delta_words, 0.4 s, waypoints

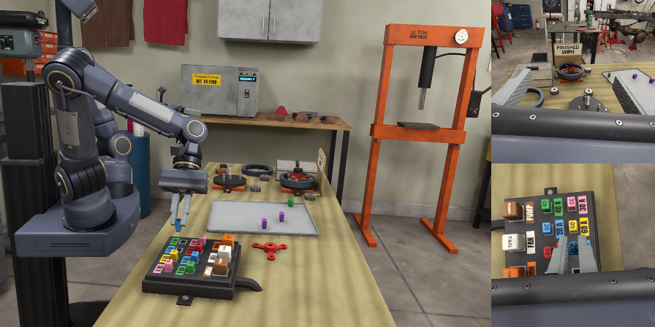R -138 355 815, -4 82 -57, -100 0 7, 13. L -209 207 1551, 97 7 -25, -25 6 -97, 110. Base. Camera 472, 1 25 97, 100 -5 0

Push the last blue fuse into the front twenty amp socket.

R right 1 down 35 away 1 close 12 L right 0 B500500500
